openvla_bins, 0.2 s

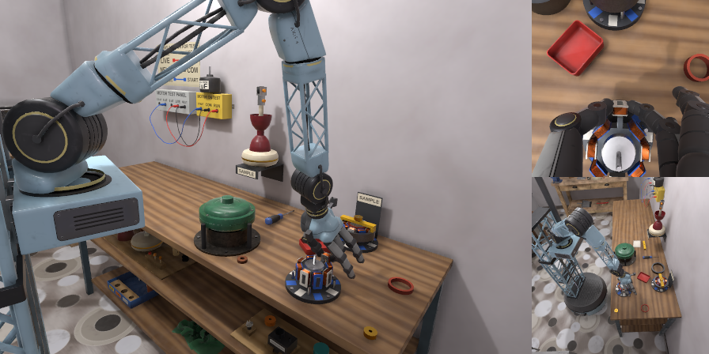R 186 235 988, 24 79 56, 76 20 -61, 20, tips 0 -23 175, 30 95 176, 0 20 178, -30 95 176. Base. Camera 583, 3 -96 -29

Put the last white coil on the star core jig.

126 127 125 131 132 128 9 128 128 128 128 128 128 128 128 128 128 128 128 128 128 128
